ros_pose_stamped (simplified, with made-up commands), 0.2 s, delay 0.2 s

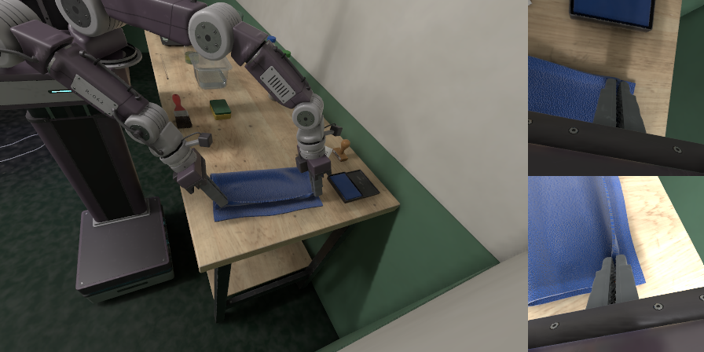R 404 388 37, 31 53 -79, 95 -17 26, 4. L 445 668 36, 23 29 -93, 97 -13 20, 4. Camera 781 271 574, -58 36 -73, 37 92 15
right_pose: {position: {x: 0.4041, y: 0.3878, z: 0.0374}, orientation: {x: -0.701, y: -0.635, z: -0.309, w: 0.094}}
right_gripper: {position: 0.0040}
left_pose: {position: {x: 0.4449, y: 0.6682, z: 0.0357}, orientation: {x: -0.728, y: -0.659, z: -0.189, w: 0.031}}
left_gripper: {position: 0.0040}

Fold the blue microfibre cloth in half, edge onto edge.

right_pose: {position: {x: 0.4043, y: 0.3834, z: 0.0430}, orientation: {x: -0.704, y: -0.638, z: -0.300, w: 0.090}}
right_gripper: {position: 0.0459}
left_pose: {position: {x: 0.4446, y: 0.6634, z: 0.0402}, orientation: {x: -0.730, y: -0.658, z: -0.182, w: 0.030}}
left_gripper: {position: 0.0458}
